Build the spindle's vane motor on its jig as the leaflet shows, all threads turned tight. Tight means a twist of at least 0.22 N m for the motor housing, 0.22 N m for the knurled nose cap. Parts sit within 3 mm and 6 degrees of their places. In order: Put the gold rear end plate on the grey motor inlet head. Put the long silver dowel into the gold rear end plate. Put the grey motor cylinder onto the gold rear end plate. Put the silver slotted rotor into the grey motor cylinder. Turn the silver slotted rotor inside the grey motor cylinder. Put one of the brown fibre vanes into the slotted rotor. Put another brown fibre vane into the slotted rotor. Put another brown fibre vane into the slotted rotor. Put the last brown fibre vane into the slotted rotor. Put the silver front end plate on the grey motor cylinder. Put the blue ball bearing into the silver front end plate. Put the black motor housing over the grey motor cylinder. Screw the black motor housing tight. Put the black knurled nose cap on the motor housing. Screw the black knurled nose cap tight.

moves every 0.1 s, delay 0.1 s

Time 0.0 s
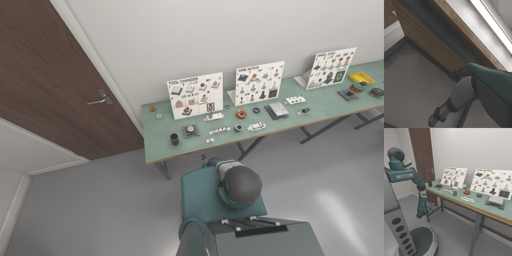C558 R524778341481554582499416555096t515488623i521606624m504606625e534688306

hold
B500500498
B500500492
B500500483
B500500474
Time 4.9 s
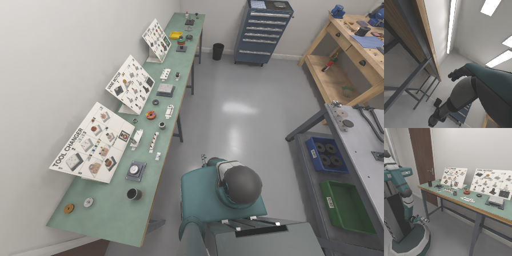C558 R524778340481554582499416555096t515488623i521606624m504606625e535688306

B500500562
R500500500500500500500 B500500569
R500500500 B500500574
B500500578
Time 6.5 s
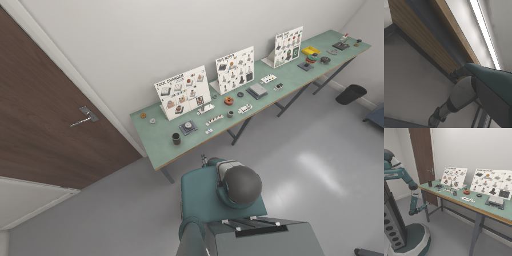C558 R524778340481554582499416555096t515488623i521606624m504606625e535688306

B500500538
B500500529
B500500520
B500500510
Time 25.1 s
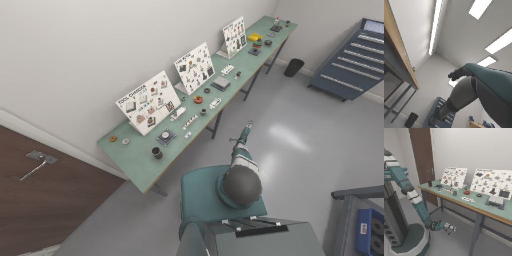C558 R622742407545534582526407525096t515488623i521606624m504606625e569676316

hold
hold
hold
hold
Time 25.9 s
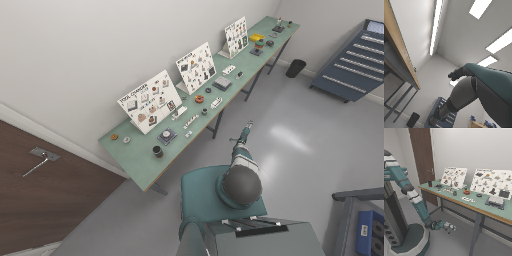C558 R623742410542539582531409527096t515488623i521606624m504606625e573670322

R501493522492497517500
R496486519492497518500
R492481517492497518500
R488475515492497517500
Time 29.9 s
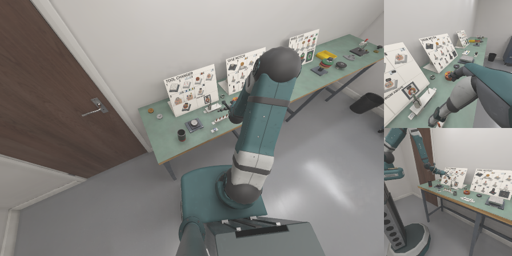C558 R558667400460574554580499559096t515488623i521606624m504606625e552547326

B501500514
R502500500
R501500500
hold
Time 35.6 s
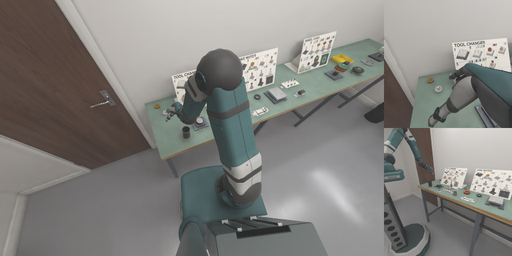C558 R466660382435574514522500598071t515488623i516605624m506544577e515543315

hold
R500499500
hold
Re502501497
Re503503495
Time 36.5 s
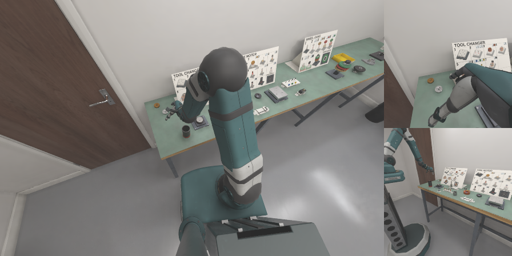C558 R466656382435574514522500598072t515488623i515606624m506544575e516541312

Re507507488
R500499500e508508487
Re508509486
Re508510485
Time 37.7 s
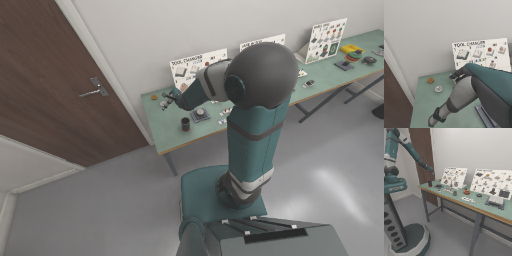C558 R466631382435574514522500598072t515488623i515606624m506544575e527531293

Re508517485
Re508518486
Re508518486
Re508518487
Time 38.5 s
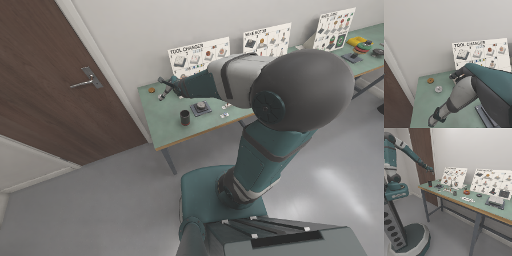C558 R466613382435574514522500598072t515488623i515606624m506544575e533528282

Re506519490
Re505517492
R500500500e504513493
Re503511495
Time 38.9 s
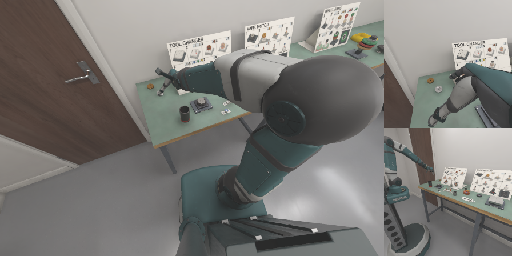C558 R466605382434574514522500598072t515488623i515606624m506544575e535527278

Re502509496
hold
R500501500e501505498
Re501505499
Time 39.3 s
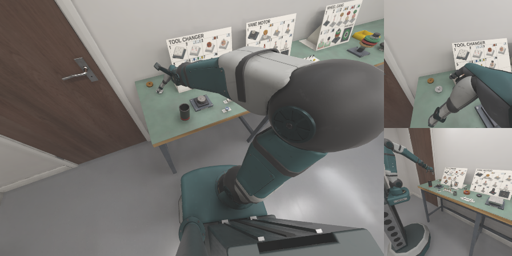C558 R466601382434574514522500598072t515488623i515606624m506544575e536526277

hold
hold
hold
hold
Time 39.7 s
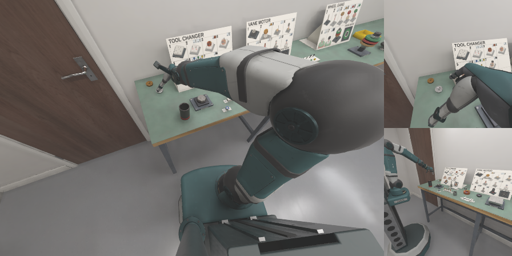C558 R466600382434574514521500598072t515488623i515606624m506544575e536526277

R489493517500500501500t500509502i500491502
R478487534500500502500t500512502i500489502
R470494545500501502500t500513501i500486501
R469506547501501503500t500510500i500490500
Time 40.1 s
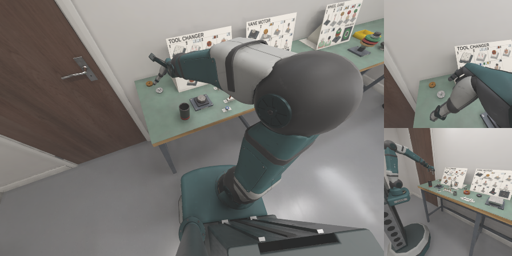C558 R459597394433573514522501598054t515499625i516593626m506544575e530528286

R469515547t500502500i500497500m500500499
R469520546501501503500t500515500i500485500m500500497
R470524545501501503500t500502500i500497500m500499500
R472528544502501503500t501515499i501486499m500500499
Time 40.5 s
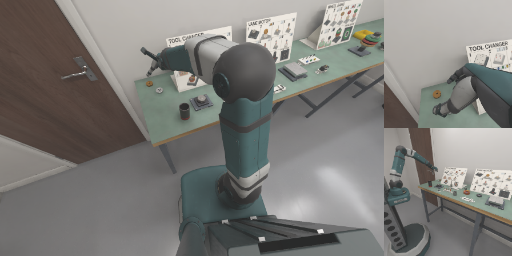C558 R446605413431571515523501597037t515510625i515581626m506544573e519536306

R473532543502501503500t500496499i500507499m500500501
R474536540m500500501
R476540537501501502500i499509500
R479544533501501503500
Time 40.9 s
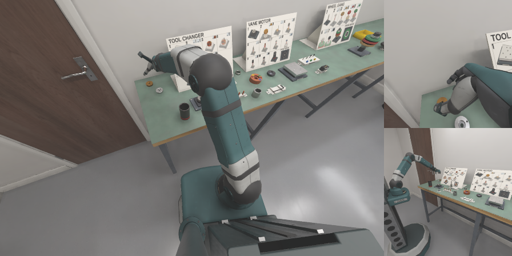C558 R436617428430569516523501597041t515508624i515586625m506543574e511547319

R483549528
R487551521
R493543513
R498530506
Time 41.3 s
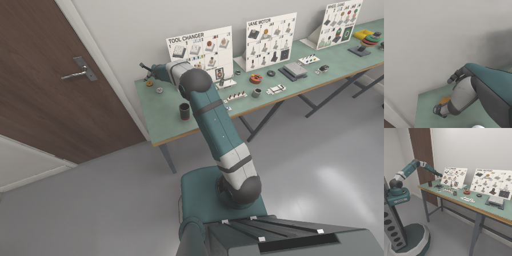C558 R429637438428568517524501597044t515507624i515588626m506543574e503564331

R501515502501500501500
hold
hold
hold
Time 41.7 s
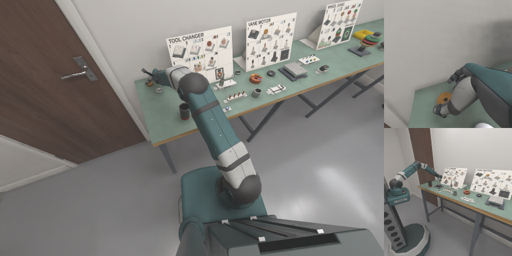C558 R428643439428567518524500597044t515506624i515588626m506543574e502570334

R500500500
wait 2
R500507500
R501513501
R501517501
R501515501
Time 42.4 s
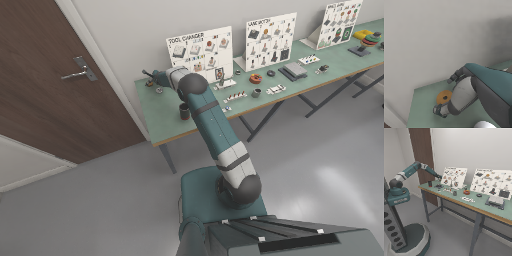C558 R428646440428567518524500597044t515506624i515588626m506543574e501571335

R500510500
hold
hold
Rt499506500i500496500
hold
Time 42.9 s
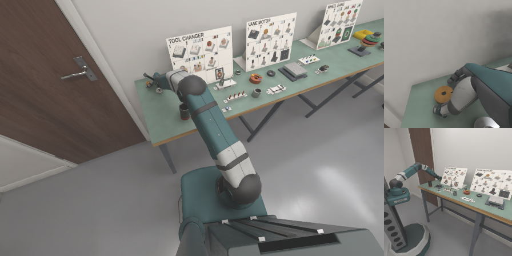C558 R428650440428567518524500597044t516506624i515588626m506543574e501573336

Ri500496500
Rt500504500i500495500
hold
Rt500503500i500495500
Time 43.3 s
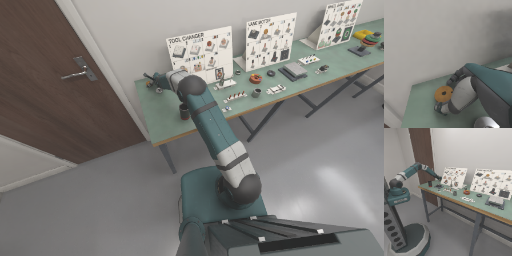C558 R428650440428567518524500597035t516512624i515581626m506543574e501573336

Rt500498500i500495500
Ri500495500
Ri500495500
Ri500495500
Ri500494500
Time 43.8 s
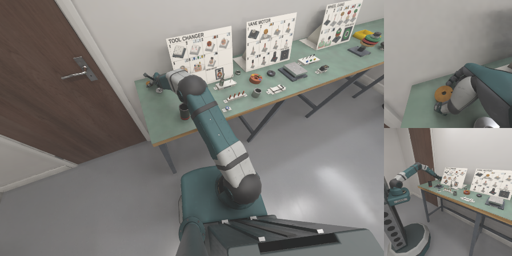C558 R429650440428567518524500597033t516511624i515575626m506543574e501573336

Ri500494500
Rt500503500i500498499
Rt500507500i500495499m500500499
Rt500511499i501492498m500500497
Rt500511499i501490498
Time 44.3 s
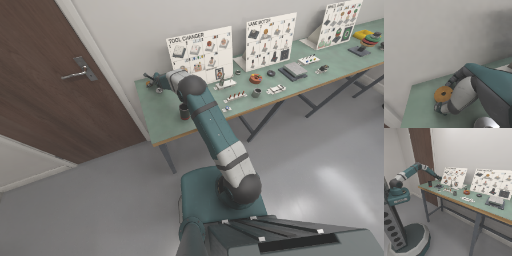C558 R428650440428567518524500597031t516511624i516571625m506543574e501573336

Rt500512499i501489498m500500497
Rm500500497
Rm500500497
Rm500500497
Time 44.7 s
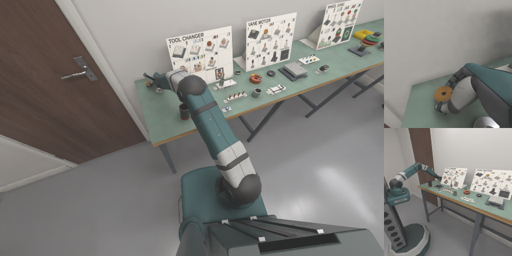C558 R428650440428567518524500597029t516513624i515570625m506543569e501573336

hold
Rm500500497
hold
Rm500500497
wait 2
R499499501498496491500m500501499
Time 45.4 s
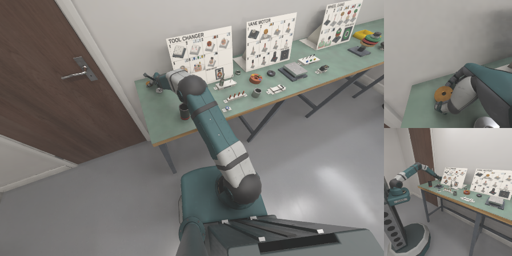C558 R428650440428567518524500597029t516513624i515570625m506543564e501573336

R498498502497491483500
R497498502497487479500
R497498502498486479500
R496498501499485480500
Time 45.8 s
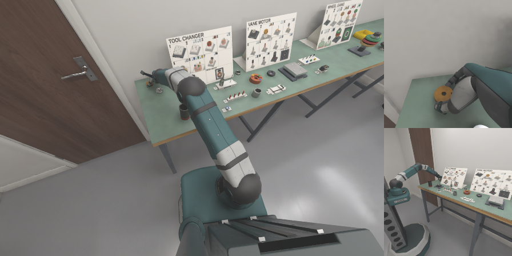C558 R428649440444583506510500599029t516513624i515571625m506544563e500577337

R496499501500483481500
R496499501501482482500
R496499501502482483500
R496499501503481484500
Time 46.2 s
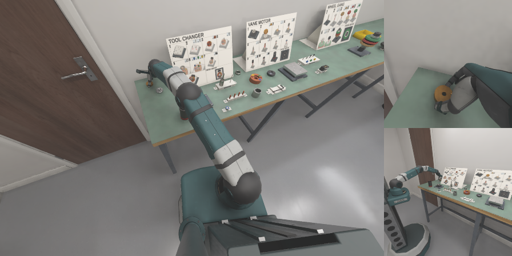C558 R428649440468595495486500599029t516513624i515571625m506544563e497588340

R496499500504482486500t499509499i501492498
R497500499503489492500t500503500i500497500
R498500499501496497500t500499500i500501500
Rt500497500i500503500
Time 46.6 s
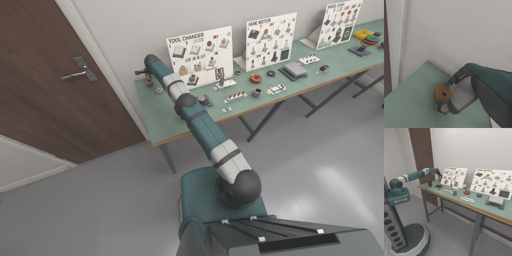C558 R427649440485599494466500594030t515513624i515571625m506544563e495599342

Rt500495500i500504500
Rt500488500i500517500m500499505
Rt500493500i500519499m500500506
Rt500499500i501517499m500500506
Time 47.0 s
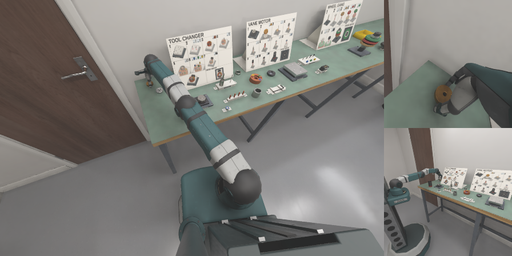C558 R427649440485599494466500594044t515504625i515583626m506544566e495601342

R500500501500501501500i500503500m500500506
R502500501499508506500i500496500
R504500500497515512500m500500503
R505501499496520517500t500502500i500497500m500500502
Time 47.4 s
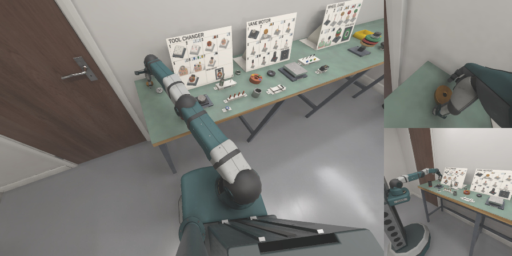C558 R427649440482598494470500595047t515504624i515590625m506544572e496597341

R505501499497523521500
R506502499499524524500
R506503498501523527500
R506504498502520527500
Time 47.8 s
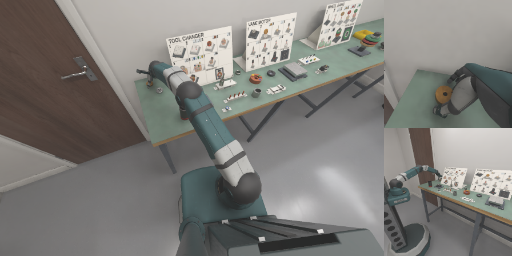C558 R428649440453588501501500600044t515506624i515588625m506544574e499580338

R505504498503514523500
R503503498503509516500
R501502499502504508500
hold
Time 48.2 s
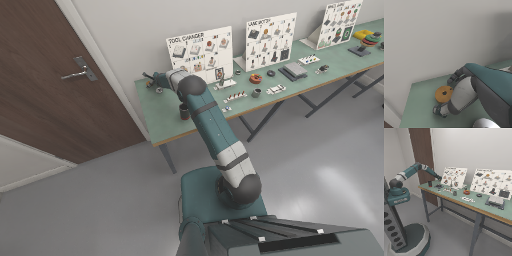C558 R429650439428568517524500597044t516506624i515587625m506544574e501573336

R500500501500500500500
Rt499500500
hold
R501500500
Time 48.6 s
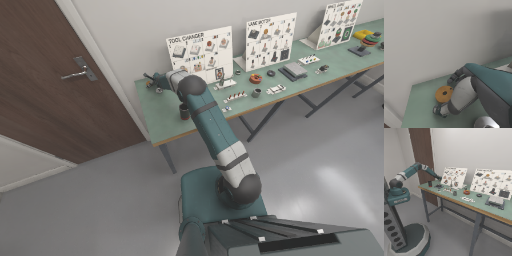C558 R429650440428567518524500597044t515506624i515587625m506544574e501573336

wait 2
R501500500
R502501500t500504500i500494500
hold
Rt499504500i500495500
Rt499504500i500495500
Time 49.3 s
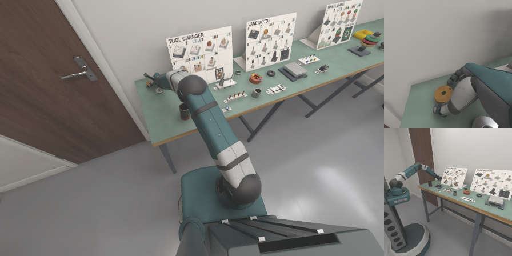C558 R429650440428567518524500597040t516508624i515583625m506544574e501573336

Rt499504500i500495500
Ri500495500
Rt499504500i500495500
Rt499504500i500495500
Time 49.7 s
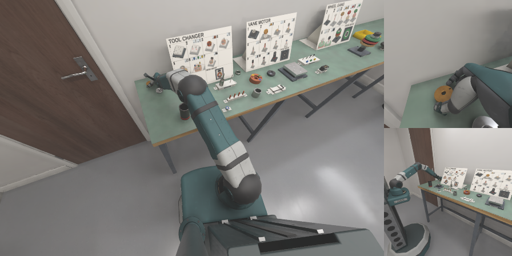C558 R429650440428567518524500597034t516511625i516578625m506544574e501573336

Rt499504500i500495500
Rt499499500i500495500
Rt499501500i499500500
Rt499505499i500496499m500500499
Rt499510499i500493499m500500497
Rt500512499i501490498
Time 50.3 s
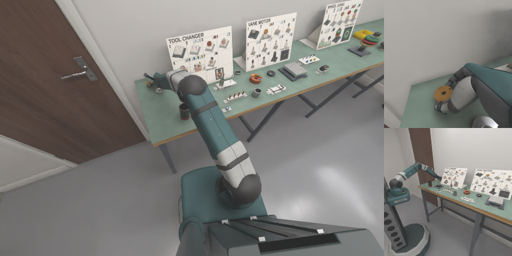C558 R429650440428567518524500597030t516513625i516573625m506544574e501573336

Rm500500497
Rt500512499i501489498m500500497
Rm500500497
Rm500500497
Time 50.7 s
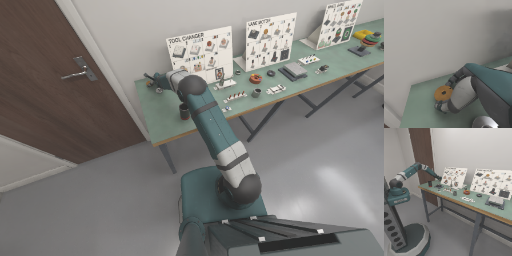C558 R429650440428567518524500597028t516515625i516572625m506544570e501573336

hold
R500500501500499499500m500500497
R499499502498495490500
R497498503497490481500m500500497
R496498503497486477500
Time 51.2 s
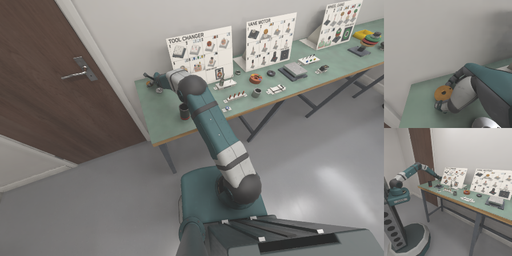C558 R429650440434574513520500598028t517515625i516572625m506544565e500574336

R496498502498484477500
R496498501499482478500t498511498m500501499
R496499501501481479500
R496499501502479481500
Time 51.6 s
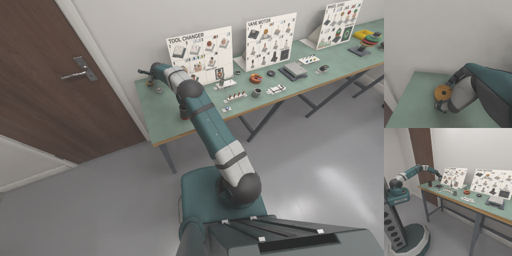C558 R428649440460592498495500600028t516515624i515572625m506544563e498583339

R496500501503480483500t499508499i500492498
R497500500502487490500t500503500i500497500
R499500500501495496500t500499500i500501500
Rt501497500i501503500
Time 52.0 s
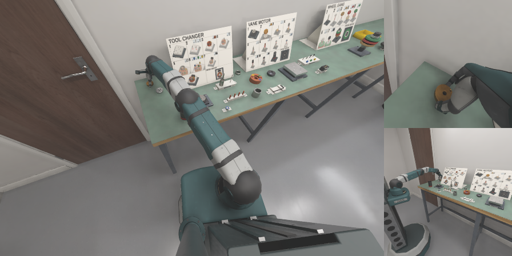C558 R428649440480598494473500596030t516514624i515573625m506545563e496593341

Rt501495500i501505500
Rt500488500i500515500m500499505
Rt499490500i500517500m500498507
Rt499497500i500515499m500499507
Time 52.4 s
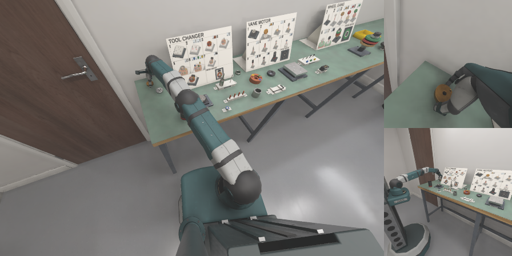C558 R428649440480598494472500596043t516505624i515584626m506544566e496593341

Rt499502500i500506499m500500506
R500500500500503503500i500499500m500501504
R501500500499505504500t500506500i500491501
R501500500499504503500t500510500i500487501m500500497
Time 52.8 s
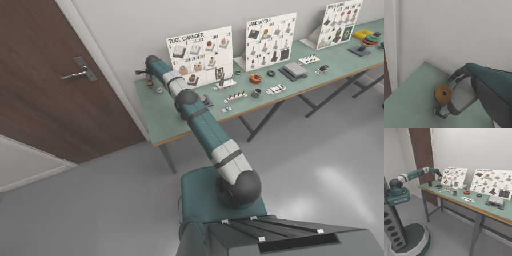C558 R428649440478597494475500597047t515505624i516591625m506544573e497591341

Rt501500500i499498500m500500501
Rt500497500i500503500
Rt500494500
hold
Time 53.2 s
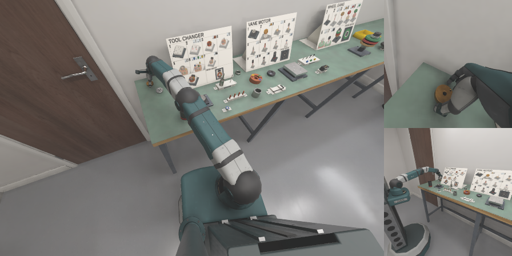C558 R428649440476597494477500597043t516507624i515587626m506544574e497590341

hold
hold
R501499500500502502500t499500500
R502499500499504503500t500505500i500496500
R503499500
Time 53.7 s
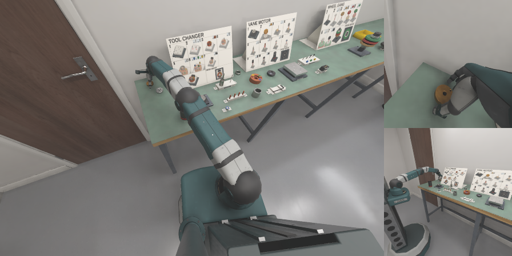C558 R428649440474596495479500598045t515505624i515587626m506544574e497589340

R502500501500501501500i499496500
Rt500504500i500496500
Rt500504500i500495500
Rt500504500i500495500
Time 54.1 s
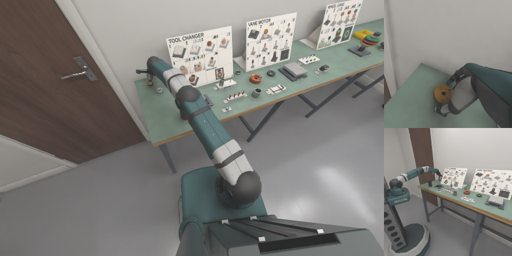C558 R429649440473596495481500598038t515510624i515582626m506544574e497588340

Rt500503500i500495500
Rt500499500i500495500
Rt500498500i500494500
R500500500i500494500
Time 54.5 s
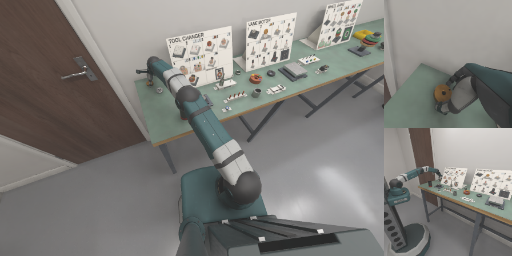C558 R429649440473596495481500598032t515512624i515575626m506544574e497588340

Ri500494500
Rt500504500i500497499
Rt501509499i501494498m500500498
Rt501513499i501491498m500500497
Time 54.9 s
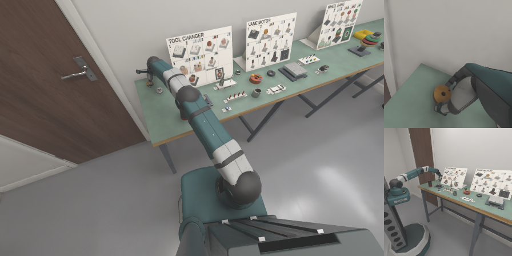C558 R429649440473596495481500598031t515511624i515571625m506544574e497588340

Rm500500497
Ri501489498m500500497
Rt500511499m500500497
Rm500500497
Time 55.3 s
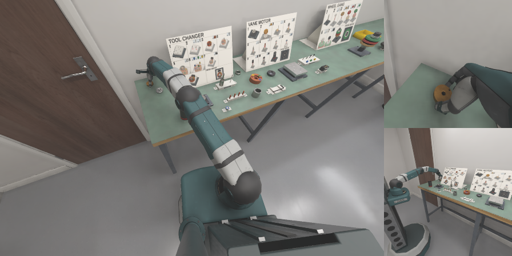C558 R429649440473596495481500598029t515513624i515571625m506544570e497588340

hold
R500500500500502501500m500500497
R502500500499509508500
R503501499498516515500m500500497
R505502498499519519500
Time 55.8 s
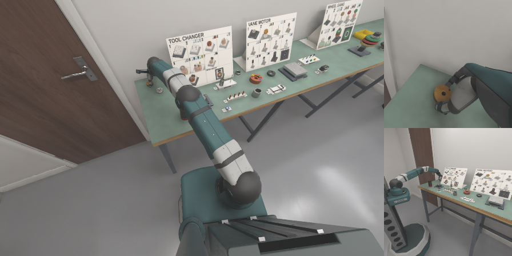C558 R429649440465594497489500599029t515513624i515571625m506544566e499583339

R505503498500518521500m500501497
R504504498501517522500
R504505498502515522500
R503505498503511517500
